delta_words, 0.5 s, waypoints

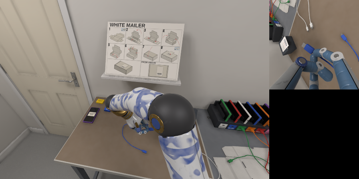R 69 559 399, 65 76 1, -75 65 15, 11, tips 0 27 99, 6 3 144, -6 3 144. Base. Camera 720, 0 60 80, 100 0 0

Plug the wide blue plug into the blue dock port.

R right 8 up 40 away 3 tipaway 2 ccw 15 tipright 5 close 2i489499494m511499494 B500500500
